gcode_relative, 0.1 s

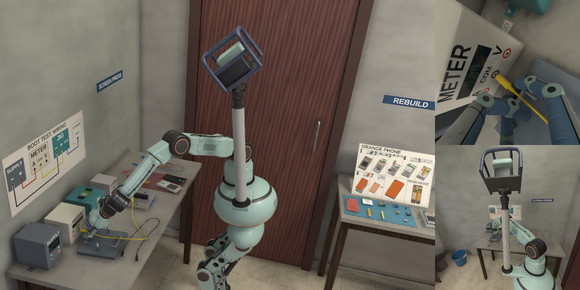R 544 499 847, 64 0 -77, -77 1 -64, 29, tips 0 25 111, 18 10 146, -18 9 147. Base. Camera -265 1780 2006, 17 -88 -43, -97 -23 8

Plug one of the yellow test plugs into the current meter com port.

G91 G1 X0.0 Y0.0 Z0.0 A0.0 B0.0 C0.0 S24.5
M100 (index) -3.9 -2.5 -0.5
M100 (middle) 4.4 -4.2 -1.2
